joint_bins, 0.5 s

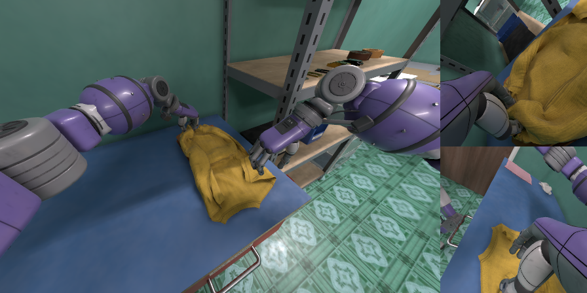R joints 85 69 -39 116 111 -83 -47, 416 -215 893, 0 0 -100, 0 100 0, 44, tips 15 17 124, 21 76 125, 4 77 126, -13 77 122. L joints 120 6 -85 41 95 -54 -44, 719 -17 842, 22 13 -97, -35 93 5, 9, tips 15 -36 124, 21 -59 125, 4 -59 125, -12 -60 122. Torso joints 303. Base. Head -14 41. Camera 200 -21 1192, 73 -19 -66, -25 -97 0

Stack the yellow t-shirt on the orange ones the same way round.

135 122 119 128 124 130 131 118 128 128 128 128 128 128 128 128 128 128 128 128 131 121 133 112 134 120 120 78 128 131 128 128 123 128 128 123 128 128 122 128 129 128 128 128 128 128
